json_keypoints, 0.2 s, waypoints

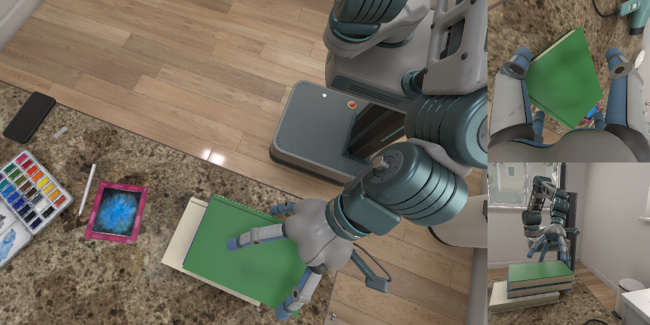R 142 662 125, 27 48 -84, 91 16 39, 160, tips 0 -93 157, 93 0 158, 0 93 158, -90 0 159. Camera 219 650 588, 11 -26 -96, -93 -37 0
{"arm": {"points": [108.9, 605.2, 225.3, 59.7, 648.2, 90.2, 223.6, 676.7, 160.0], "thumb": [0.0, -93.5, 157.2], "index": [93.2, 0.0, 157.6], "middle": [0.0, 93.2, 157.6], "ring": [-90.0, 0.0, 158.5]}}

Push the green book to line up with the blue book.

{"arm": {"points": [96.2, 609.8, 213.9, 54.9, 660.6, 78.9, 220.1, 666.6, 151.1], "thumb": [0.0, -93.6, 157.1], "index": [93.1, 0.0, 157.6], "middle": [0.0, 93.1, 157.6], "ring": [-93.3, 0.0, 157.8]}}
